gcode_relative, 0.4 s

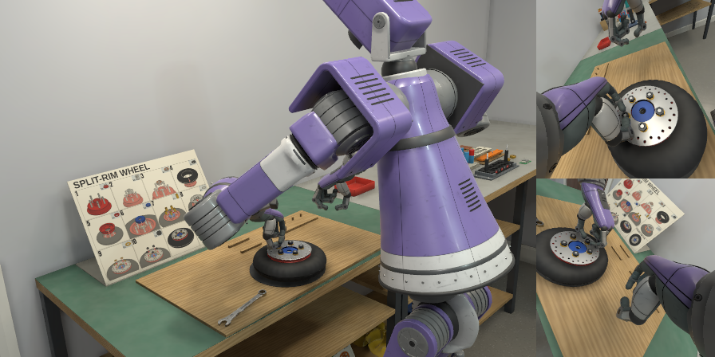R 356 -176 122, 0 0 -100, 87 50 -1, 9, tips 17 30 106, 18 64 108, 6 43 74, -10 40 66. L 388 16 66, -14 -4 -99, -36 93 2, 7, tips 18 -32 106, 18 -63 108, 7 -44 66, -10 -42 59. Base. Camera -591 967 709, 69 -65 -31, -70 -71 -5

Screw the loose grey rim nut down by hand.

T1 G91 G1 X0.0 Y0.0 Z0.0 A0.0 B0.0 C0.0 S9.2
T2 G91 G1 X-0.3 Y1.7 Z-0.4 A6.1 B-0.4 C43.7 S7.0
T2 M100 (middle) 0.0 0.2 4.9
T2 M100 (ring) 0.0 1.1 3.9
